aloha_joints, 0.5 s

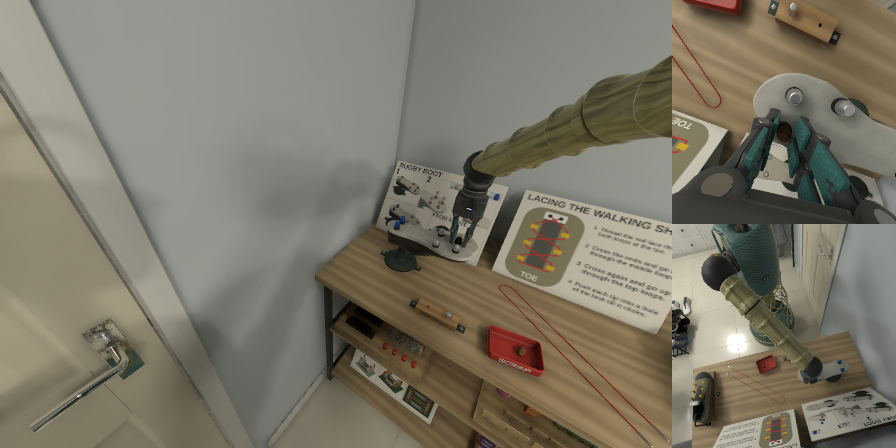R joints 129 4 18 78 -21 -55 33, 885 -115 175, 0 -1 -100, 21 98 -1, 22. Torso joints 605. Camera 133 29 672, 78 28 -56, 34 -94 0
[2.258, 0.065, 0.311, 1.364, -0.359, -0.955, 0.574, 0.20, 0.605]

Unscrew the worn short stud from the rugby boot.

[2.291, -0.084, 0.108, 1.359, -0.043, -0.929, 1.434, 0.00, 0.604]
